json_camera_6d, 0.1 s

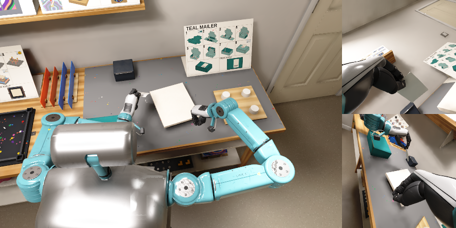R 123 41 1097, 0 58 82, -74 -55 39, 0, tips 14 42 124, 22 51 126, 4 51 125. L -161 -90 1153, 18 -43 88, -9 89 45, 0, tips 15 -39 123, 21 -51 125, 5 -51 124. Base. Camera 1887, 0 -58 -82
{"right": {"position": [0.123, 0.041, 1.097], "rotation": [-0.677, 0.601, -0.424, -0.736, -0.554, 0.390], "gripper": 0.000, "thumb": [0.014, 0.042, 0.124], "index": [0.022, 0.051, 0.126], "middle": [0.004, 0.051, 0.125]}, "left": {"position": [-0.161, -0.090, 1.153], "rotation": [0.980, 0.160, -0.118, -0.090, 0.887, 0.453], "gripper": 0.000, "thumb": [0.015, -0.039, 0.123], "index": [0.021, -0.051, 0.125], "middle": [0.005, -0.051, 0.124]}, "base": [0.000, 0.000, 0.000]}

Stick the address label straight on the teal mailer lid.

{"right": {"position": [0.123, 0.041, 1.096], "rotation": [-0.678, 0.602, -0.422, -0.735, -0.554, 0.390], "gripper": 0.000, "thumb": [0.014, 0.044, 0.123], "index": [0.021, 0.049, 0.125], "middle": [0.004, 0.051, 0.125]}, "left": {"position": [-0.161, -0.090, 1.152], "rotation": [0.980, 0.160, -0.119, -0.090, 0.886, 0.454], "gripper": 0.000, "thumb": [0.016, -0.044, 0.121], "index": [0.021, -0.047, 0.123], "middle": [0.005, -0.049, 0.123]}, "base": [-0.034, -0.005, 0.098]}
